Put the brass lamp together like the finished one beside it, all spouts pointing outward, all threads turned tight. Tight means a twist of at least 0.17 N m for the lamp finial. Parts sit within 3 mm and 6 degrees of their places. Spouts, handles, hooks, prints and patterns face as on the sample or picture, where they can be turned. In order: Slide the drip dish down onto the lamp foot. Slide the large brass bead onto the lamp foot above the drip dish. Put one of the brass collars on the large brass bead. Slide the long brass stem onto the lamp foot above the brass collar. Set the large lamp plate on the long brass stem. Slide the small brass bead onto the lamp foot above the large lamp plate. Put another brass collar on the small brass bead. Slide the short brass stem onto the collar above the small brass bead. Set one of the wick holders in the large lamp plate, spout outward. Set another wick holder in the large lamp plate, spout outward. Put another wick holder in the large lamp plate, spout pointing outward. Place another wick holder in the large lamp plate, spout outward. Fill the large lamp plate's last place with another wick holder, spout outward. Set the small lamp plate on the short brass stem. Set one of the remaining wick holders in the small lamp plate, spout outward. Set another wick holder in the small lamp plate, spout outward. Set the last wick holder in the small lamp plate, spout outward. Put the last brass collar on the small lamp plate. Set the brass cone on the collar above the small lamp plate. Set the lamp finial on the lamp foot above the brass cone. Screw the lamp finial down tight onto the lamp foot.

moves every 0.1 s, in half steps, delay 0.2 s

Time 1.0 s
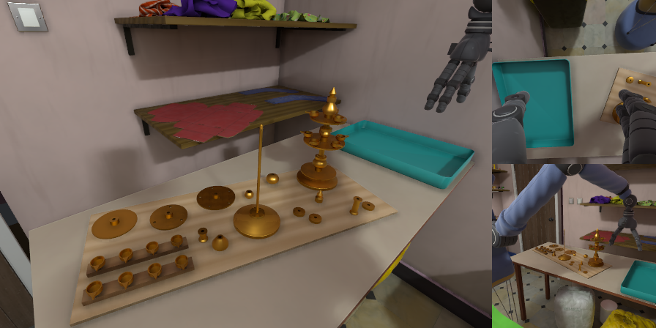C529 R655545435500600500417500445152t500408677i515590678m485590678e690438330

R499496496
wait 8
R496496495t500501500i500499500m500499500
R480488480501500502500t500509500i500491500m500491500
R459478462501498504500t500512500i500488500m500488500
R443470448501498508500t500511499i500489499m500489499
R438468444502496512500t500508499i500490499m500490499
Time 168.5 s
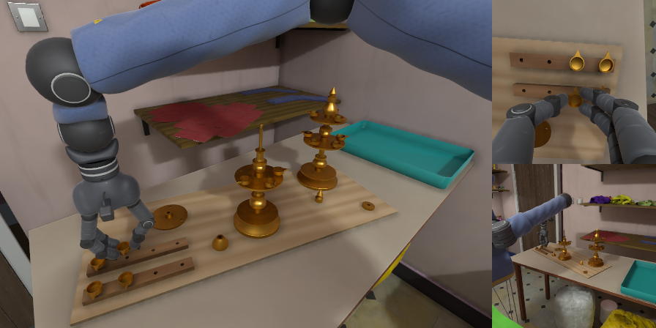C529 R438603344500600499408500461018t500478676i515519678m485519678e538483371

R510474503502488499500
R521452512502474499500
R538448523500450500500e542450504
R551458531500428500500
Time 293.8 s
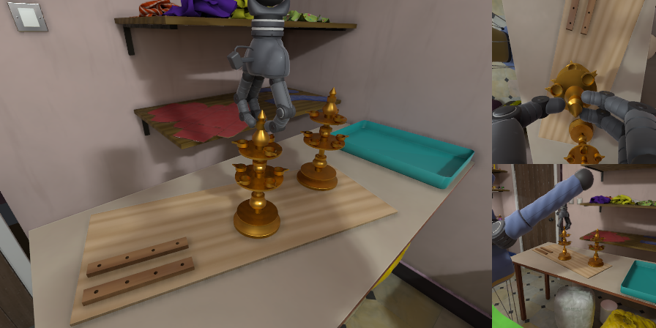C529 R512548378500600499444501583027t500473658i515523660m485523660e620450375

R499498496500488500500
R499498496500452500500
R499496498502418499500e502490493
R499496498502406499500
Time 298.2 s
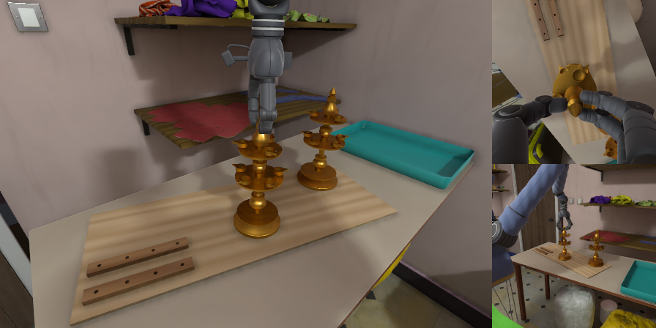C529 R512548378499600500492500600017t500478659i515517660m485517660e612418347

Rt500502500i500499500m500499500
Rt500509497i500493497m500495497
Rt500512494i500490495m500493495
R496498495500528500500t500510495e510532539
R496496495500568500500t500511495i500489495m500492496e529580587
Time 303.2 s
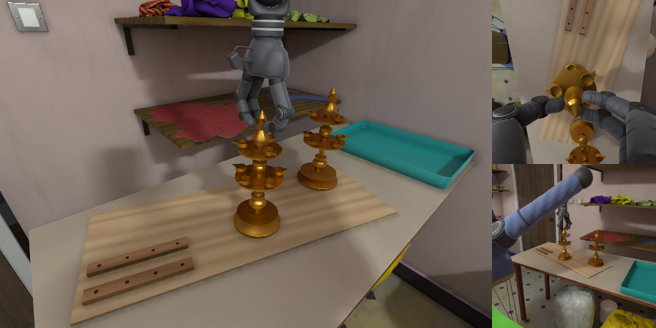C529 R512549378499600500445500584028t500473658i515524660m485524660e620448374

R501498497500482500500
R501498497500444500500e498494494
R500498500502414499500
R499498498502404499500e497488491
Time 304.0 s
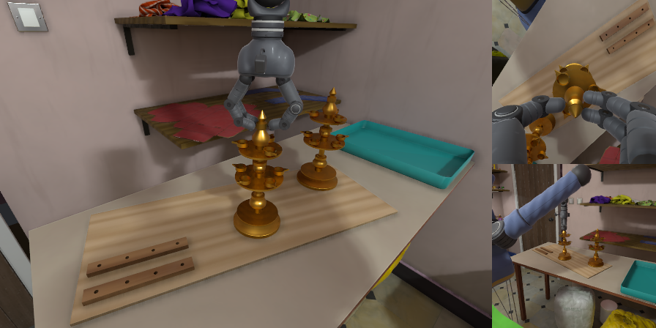C529 R512549379500600499400500507026t500475658i515524660m485523660e619443370

R499498498502404499500
R499496498502404499500e498484488
R497498499500404500500
R497496499500404500500e496484489
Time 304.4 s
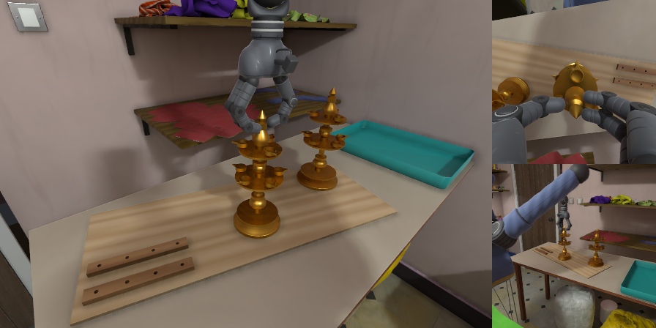C529 R512549379501600500422500438026t500475658i515524660m485523660e619439368

R499496498500402500500
R499496496500404500500e495482487
R499498496500404500500
R497496497502404499500e495484485
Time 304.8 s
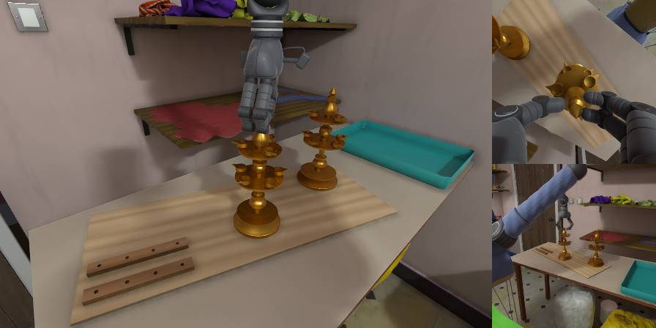C529 R512549379500600500484500401026t500475658i515524660m485523660e618435364

R497498497502404499500
R499498496500404500500e495482485
R499496496500404500500
R499496496500404500500e497482484
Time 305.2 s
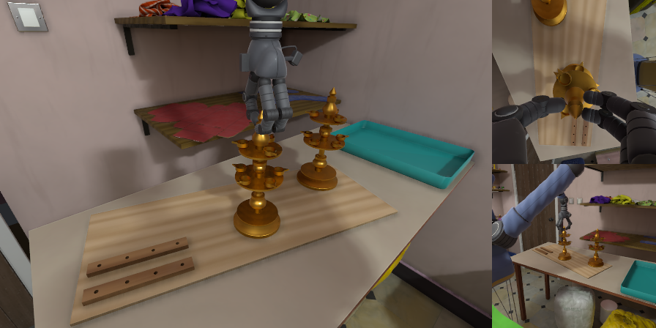C529 R512549379500600500561500421026t500475658i515524660m485523660e616431361

R499498496500404500500
R499496496500404500500e494482483
R499496496500404500500
R498496494500404500500e493482481
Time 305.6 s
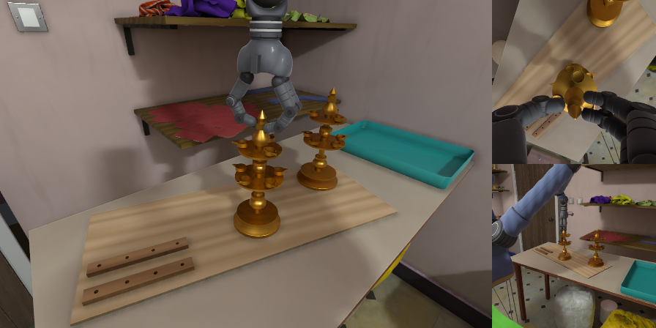C529 R511549379500600500596500474026t500475658i515524660m485523660e615426356

R501498496500404500500
R500496494500404500500e493482479
R501498496500402500500
R501496496501402502500e493480479
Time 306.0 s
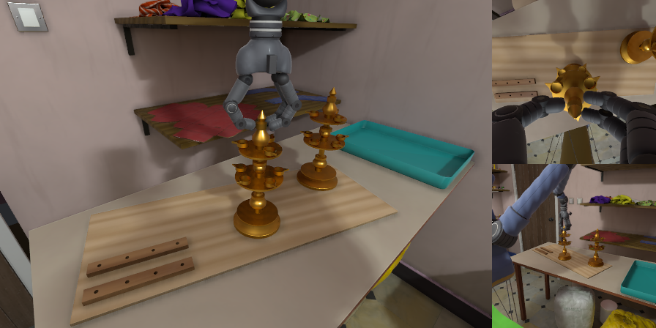C529 R511549378500600500585500553026t500475658i515524660m485523660e613422351

R501496496500404500500
R501496496500404500500
R501498496500404500500e490484478
R503498497500408500500
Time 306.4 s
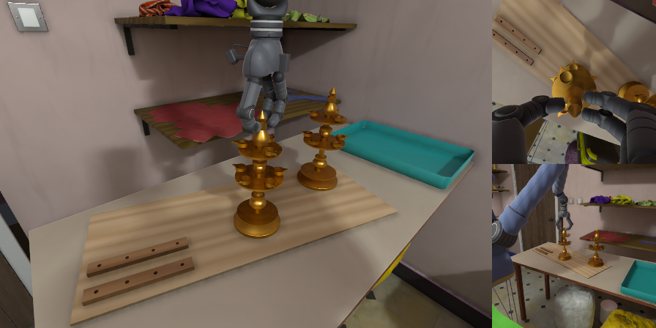C529 R511549378500600500535500594026t500475658i515524660m485523660e611417346

R501496497500442500500
R499496498500478500500
hold
hold
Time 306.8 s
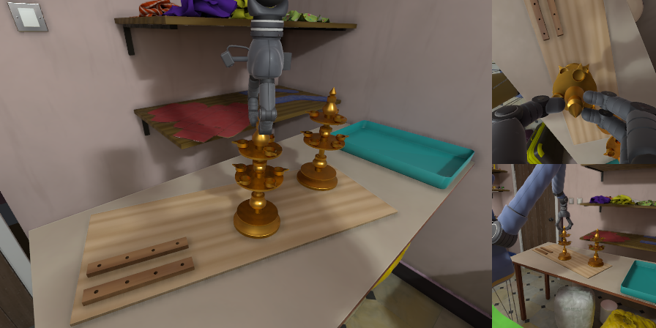C529 R512549378500600499491501600026t500475658i515524660m485523660e609414342

Rt500503500i500497500m500497500
Rt500504500i500495500m500495500
Rt500504500i500495500
Rt500504500i500495500m500495500
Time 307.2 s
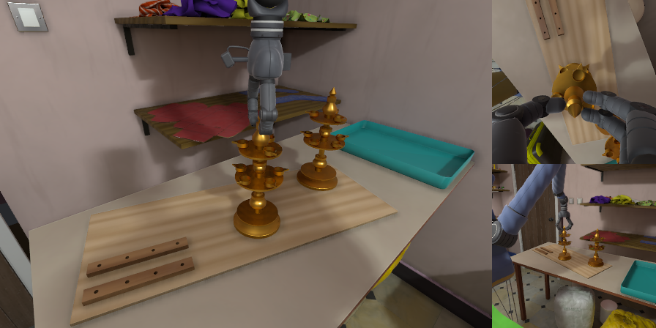C529 R512549378500600499491501600022t500477658i515521660m485521660e609414342

Rt500499500i500495500m500495500
Rt500498500i500495500m500495500
Ri500500499m500495500
Rt500503499i500498498m500499499
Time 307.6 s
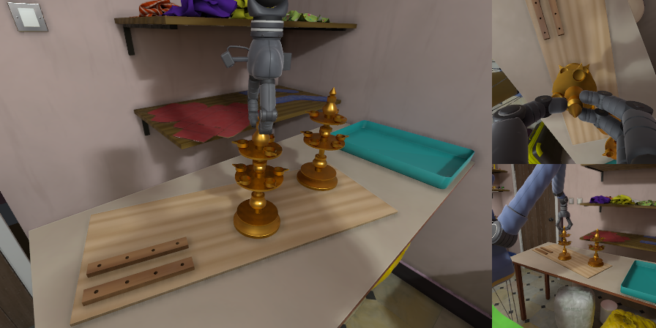C529 R512549378500600499491501600016t500478659i515517661m485516660e609414342

Rt500511495i500492496m500494496
Rt500517491i500486493m500489493
R499496496501506502500t500513494i500489495m500490495
R497496497501540502500t500512494i500488495m500489495e525542553
R497496497500578500500e541590604
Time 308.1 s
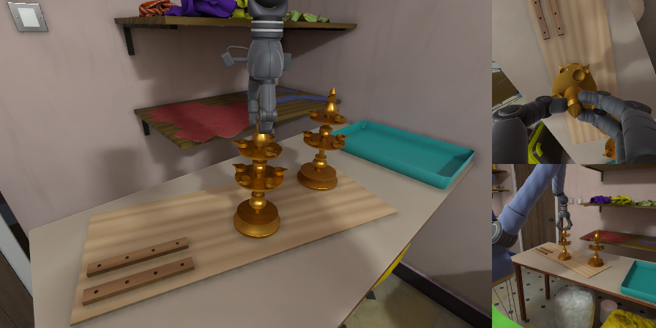C529 R512549378500600499491501600011t500481657i515515659m485514659e609414343

R497498499500596500500t500513492i500486493m500487493e540606611
R497498499500598500500t500516490i500485491m500486492
R497496499500598500500t500518489i500485491m500486492
R497496497499598498500i500486492m500487493
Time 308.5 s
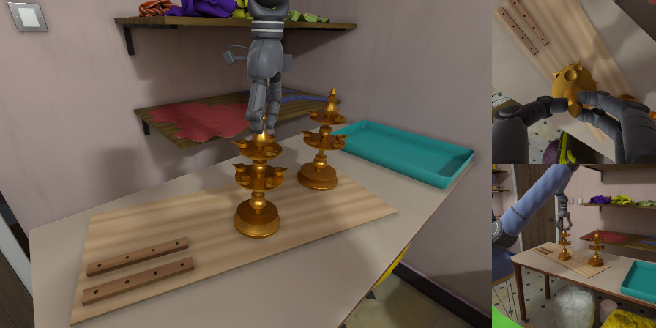C529 R512549378499600500547500588010t500481658i515514659m485513659e617431361

R497496499500598500500
R498498501500596500500
R498498501498594501500e502522518
R498498501498592501500
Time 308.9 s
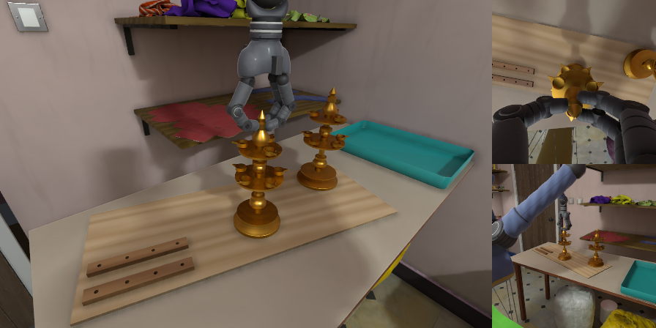C529 R511549378500600501594500534010t500481658i515514659m485513659e618437365

R500498500500592500500e503508508
R501498502500594500500
R500498500501596502500e504516511
R502500499501598502500
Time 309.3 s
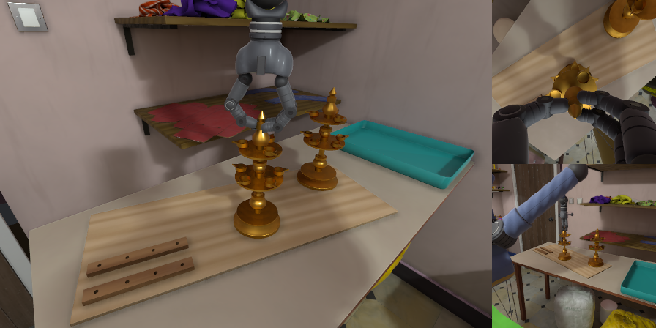C529 R511549378500600500594500466010t500481658i515514659m485513659e618439367

R502500499500598500500e503522516
R502500499500598500500
R502500499500592500500e505520515
R502500499500558500500
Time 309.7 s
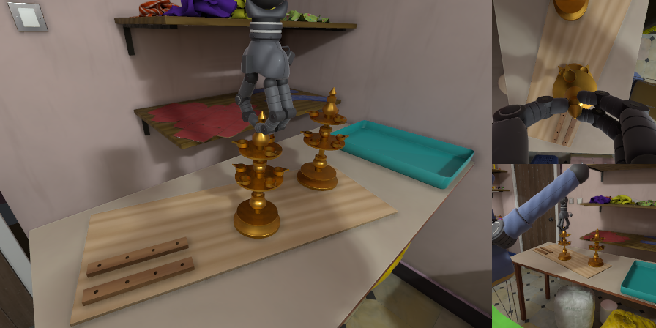C529 R511549379501600500547500412009t500481657i515514659m485513659e618442370

hold
R501500497
hold
R501500497501508502500
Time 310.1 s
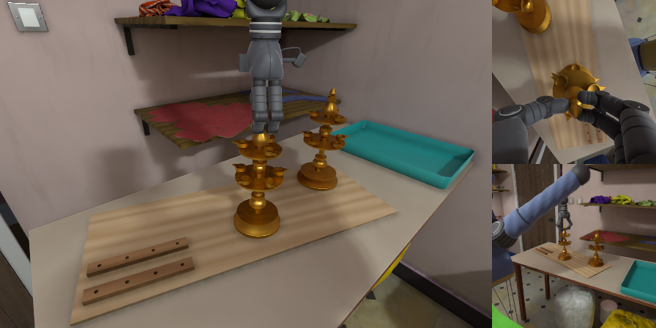C529 R512549379501600500514500401010t500481657i515514659m485513659e618443371

R503500497501542502500
R503500497500578500500e505518513
R503500497500594500500
R502500495500596500500e503520514
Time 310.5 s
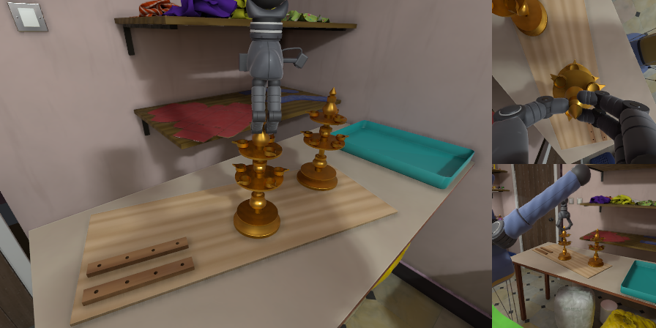C529 R512549379500600500494500400010t500481657i515514659m485513659e619445372

R502500495500576500500
R501500496500538500500
hold
R499500498
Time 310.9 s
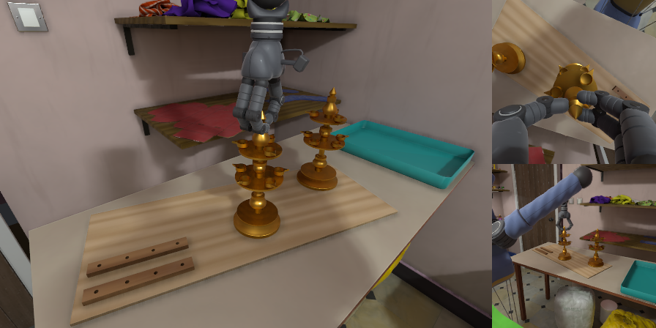C529 R512550379500600500439500421009t500482657i515513659m485514659e620448374

hold
R499500498502522499500
R501498496502560499500e500510506
R499498496500574500500
